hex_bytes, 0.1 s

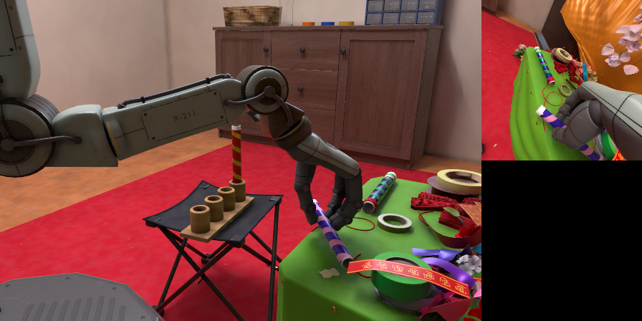R 148 312 645, 0 100 0, 98 0 17, 14, tips 20 37 149, 27 70 150, 6 69 150, -16 66 146. Camera 765, 0 31 95, 100 0 0

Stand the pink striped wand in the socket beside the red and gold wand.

8C67F178F8038837E4FFC800800800800800800800800800800800800
